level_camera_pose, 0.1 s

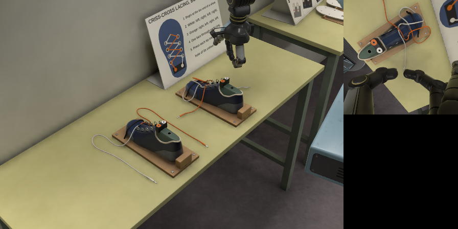R 219 926 1444, -2 100 4, -24 -4 97, 12, tips 0 -19 158, 30 125 157, 0 17 160, -30 124 157. Base. Camera 1087, -1 63 77, 100 2 0
R555732611498600504476496597012t500500500i500500500m500500500r500500500 B500500500

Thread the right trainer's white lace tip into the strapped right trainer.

R563737617500600503483497598012m500501500r500500501
